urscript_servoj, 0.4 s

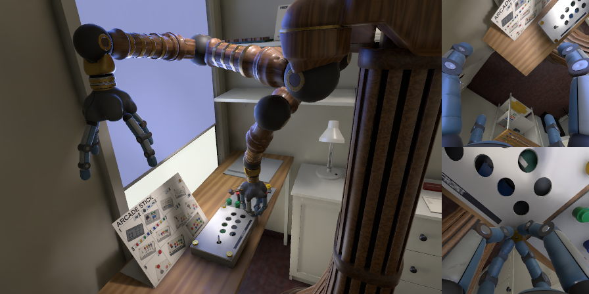R joints -77 79 147 114 -47 -48 30, 365 -57 919, -1 0 -100, -1 -100 0, 16, tips 0 -18 179, 21 -3 179, -5 18 177, -16 0 176. L joints -27 98 80 118 -101 -95 -1, 527 489 1449, 0 0 -100, 0 -100 0, 195, tips 0 110 179, 110 0 179, 0 -110 179, -110 0 179. Torso joints 643. Base. Camera -27 913 1722, 45 -80 -39, -88 -47 -7
servoj([-1.3472, 1.3787, 2.5650, 1.9934, -0.8170, -0.8384, 0.5290]) # right
rq_move(234) # right
set_thumb([0.000, -0.018, 0.179]) # right
set_index([0.021, -0.003, 0.179]) # right
set_middle([-0.005, 0.018, 0.177]) # right
set_ring([-0.016, 0.000, 0.176]) # right
servoj([-0.4772, 1.7052, 1.3959, 2.0517, -1.7708, -1.6605, -0.0250]) # left
rq_move(0) # left
set_thumb([0.000, 0.110, 0.179]) # left
set_index([0.110, 0.000, 0.179]) # left
set_middle([0.000, -0.110, 0.179]) # left
set_ring([-0.110, 0.000, 0.179]) # left
set_torso([0.643])
set_base([0.000, 0.000, 0.0000])

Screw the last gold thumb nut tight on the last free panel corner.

servoj([-1.3367, 1.3785, 2.5684, 1.9909, -0.7996, -0.8324, 1.2732]) # right
rq_move(253) # right
set_thumb([-0.001, -0.010, 0.175]) # right
set_index([0.009, -0.001, 0.173]) # right
set_middle([0.002, 0.009, 0.173]) # right
set_ring([-0.007, 0.000, 0.172]) # right
servoj([-0.4796, 1.7048, 1.3951, 2.0526, -1.7709, -1.6604, -0.0237]) # left
set_base([0.000, 0.000, -0.0001])
